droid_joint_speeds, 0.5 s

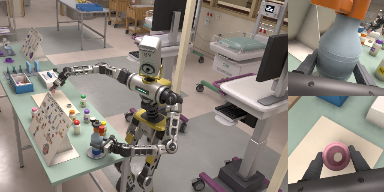R joints 120 109 -119 78 -122 56 39, 295 -774 90, 31 -53 -79, -86 -51 0, 56. L joints 30 24 -37 86 -68 46 -74, 504 -6 94, 24 -97 -8, -97 -24 0, 70. Torso joints 416. Base. Camera 1434 1037 1159, -70 -54 -46, -65 76 10

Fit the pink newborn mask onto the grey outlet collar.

[0.02, 0.17, 0.21, 0.81, -0.03, 0.36, -0.04, 0.58, 0.00, 0.00, 0.00, 0.00, 0.00, 0.00, 0.00, 0.45, 0.000, 0.000, 0.000, 0.000]
